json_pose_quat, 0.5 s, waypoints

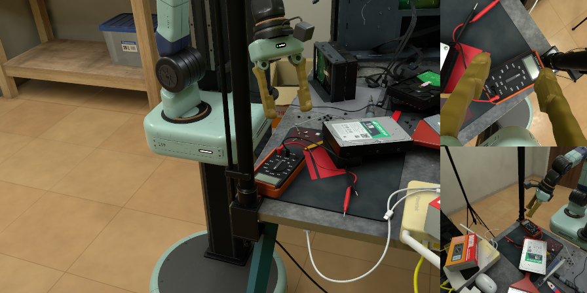R 190 278 155, 36 30 -88, 64 -77 0, 50. Camera 908 479 541, -77 -36 -53, -38 92 -8
{"arm": {"position": [0.190, 0.278, 0.155], "rotation": [0.081, -0.912, -0.330, -0.229], "gripper": 0.050}}

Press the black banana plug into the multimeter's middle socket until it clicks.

{"done": true}
